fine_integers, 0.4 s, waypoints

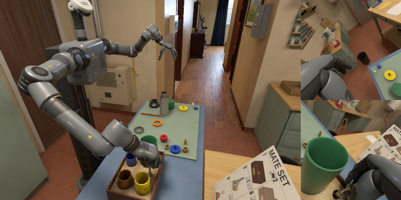R 511 -544 125, -1 5 -100, 99 17 0, 16, tips 17 30 123, 25 61 124, 6 65 124, -13 40 59. L 567 215 376, 0 0 -100, -100 0 0, 96, tips 17 13 122, 29 -106 123, 6 -107 125, -18 -107 121. Base. Camera 589 -1010 663, -12 88 -46, 99 11 -4
51080,-54359,12472,-20015,-23703,-438,1607,1668,3027,12338,2480,6111,12385,560,6457,12416,-1326,4021,5923,56709,21540,37616,22206,-22202,2,9600,1695,1267,12195,2906,-10599,12348,560,-10691,12459,-1799,-10702,12099,0,0,0

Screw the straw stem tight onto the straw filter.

51219,-54519,12593,-12160,-28706,-604,2477,1667,2601,12339,2506,6685,12485,560,6707,12419,-1321,4010,6570,56680,21486,37633,22212,-22209,-1,9600,1695,1267,12195,2906,-10599,12348,560,-10691,12459,-1799,-10702,12099,-2,-1,-3
